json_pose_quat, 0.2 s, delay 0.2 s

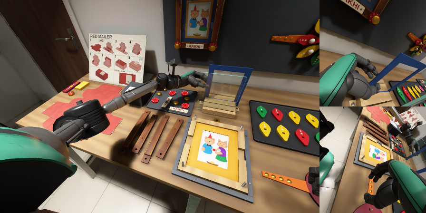R 386 -213 120, 0 0 -100, 17 99 0, 35, tips 15 22 124, 24 72 125, 7 72 125, -10 40 66, -21 39 60. L 715 145 110, 15 -94 -31, -99 -14 -3, 19, tips 15 -29 124, 24 -63 126, 7 -63 125, -10 -40 66, -22 -39 60. Base. Head 30 35. Camera 141 44 480, 62 41 -67, 49 -87 -7
{"right": {"position": [0.386, -0.213, 0.120], "rotation": [0.001, -0.086, -0.996, -0.001], "gripper": 0.035, "thumb": [0.015, 0.022, 0.124], "index": [0.024, 0.072, 0.125], "middle": [0.007, 0.072, 0.125], "ring": [-0.010, 0.040, 0.066], "little": [-0.021, 0.039, 0.060]}, "left": {"position": [0.715, 0.145, 0.110], "rotation": [0.374, 0.605, -0.538, 0.452], "gripper": 0.019, "thumb": [0.015, -0.029, 0.124], "index": [0.024, -0.063, 0.126], "middle": [0.007, -0.063, 0.125], "ring": [-0.010, -0.040, 0.066], "little": [-0.022, -0.039, 0.060]}, "base": [0.000, 0.000, 0.000], "head": [0.522, 0.609]}

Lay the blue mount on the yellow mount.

{"right": {"position": [0.386, -0.212, 0.120], "thumb": [0.015, 0.021, 0.124], "middle": [0.006, 0.071, 0.125]}, "left": {"position": [0.716, 0.142, 0.110], "rotation": [0.370, 0.605, -0.540, 0.454], "gripper": 0.013, "thumb": [0.015, -0.033, 0.124], "index": [0.023, -0.060, 0.125], "middle": [0.007, -0.061, 0.125], "ring": [-0.010, -0.041, 0.065], "little": [-0.021, -0.039, 0.060]}, "head": [0.522, 0.608]}
